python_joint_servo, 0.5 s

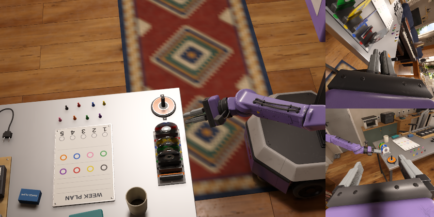R joints 130 58 38 121 34 -25 70, 479 -71 298, 29 92 -26, 95 -29 4, 94. L joints 30 68 117 108 -25 35 129, 580 308 66, 91 -10 -41, 23 -70 68, 12. Torso joints 771. Camera 693 1364 1602, -2 -58 -81, -100 9 -4
right.servo_j([2.264, 1.021, 0.669, 2.104, 0.588, -0.439, 1.217])
right.gripper.move(0.094)
left.servo_j([0.531, 1.191, 2.047, 1.878, -0.429, 0.618, 2.251])
left.gripper.move(0.012)
torso.move(0.771)

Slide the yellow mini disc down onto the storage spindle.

right.servo_j([2.265, 1.021, 0.668, 2.104, 0.587, -0.439, 1.218])
left.servo_j([0.769, 1.329, 1.875, 1.870, -0.025, 0.541, 1.663])
